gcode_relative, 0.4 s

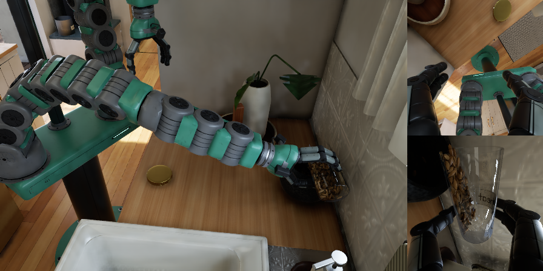R 948 121 1070, 83 46 -32, 30 11 95, 62, tips 0 -39 145, 12 40 146, -12 39 146. L 370 133 1191, 0 0 -100, -22 -98 0, 100, tips 0 59 145, 12 -58 147, -12 -58 147. Camera 1010 -478 1600, -45 64 -62, 81 58 1

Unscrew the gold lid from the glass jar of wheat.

T1 G91 G1 X-6.0 Y7.7 Z13.8 A-11.8 B-8.0 C0.8 S46.9
T2 G91 G1 X0.0 Y-0.1 Z0.0 A0.0 B0.0 C0.0 S100.6
